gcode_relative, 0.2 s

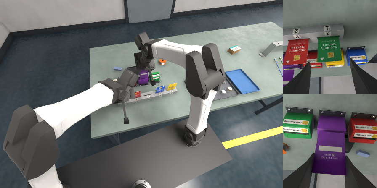R 498 -222 934, 52 -5 -85, 13 99 2, 53. L 371 -51 915, 62 -6 -78, 9 100 0, 70. Camera 19 -24 1493, 50 -19 -84, -35 -94 0

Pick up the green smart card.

T1 G91 G1 X13.5 Y-1.8 Z0.6 A3.1 B-0.9 C-0.1 S50.5
